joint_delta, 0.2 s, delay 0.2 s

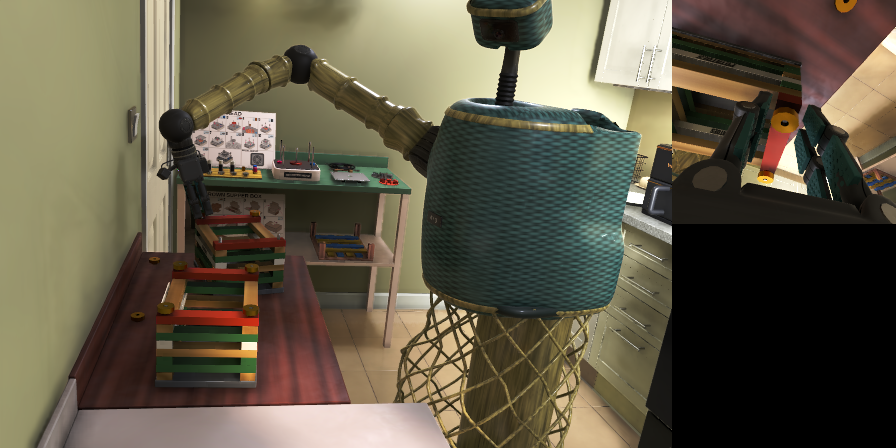R joints 130 51 36 99 122 82 31, 685 -404 172, -29 1 -96, -3 -100 0, 38. Torso joints 674. Base. Camera 990 1166 626, -40 -87 -29, -92 39 9

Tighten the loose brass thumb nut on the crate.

R539543489568418417544500 B500500500
